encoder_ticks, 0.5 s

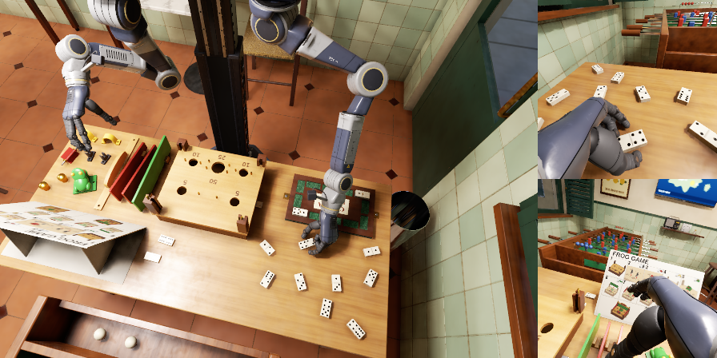R joints 14 -12 42 138 57 -92 -10, 330 -270 1054, 30 40 -87, 95 -23 22, 96, tips 15 -12 123, 21 106 124, 4 106 125, -13 107 122, -28 104 102. L joints 72 65 -130 64 28 6 96, 518 375 796, 23 -50 -84, -91 -42 0, 26, tips 15 -18 124, 16 -75 125, 6 -44 75, -10 -41 66, -21 -39 60. Torso joints 669. Base. Camera 833 253 1789, -48 -3 -88, -9 100 2
2207,1906,2520,3621,2698,1004,1929,96,15,-12,123,21,106,124,4,106,125,-13,107,122,-28,104,102,2868,2786,566,2771,2362,2112,3138,26,15,-18,124,16,-75,125,6,-44,75,-10,-41,66,-21,-39,60,669,0,0,2048

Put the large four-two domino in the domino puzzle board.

2205,1908,2519,3621,2695,1004,1931,96,15,-12,123,21,106,124,4,106,125,-13,107,122,-28,104,102,2862,2777,567,2756,2362,2117,3136,26,15,-18,125,16,-75,125,6,-44,75,-10,-41,67,-20,-39,60,669,0,0,2048
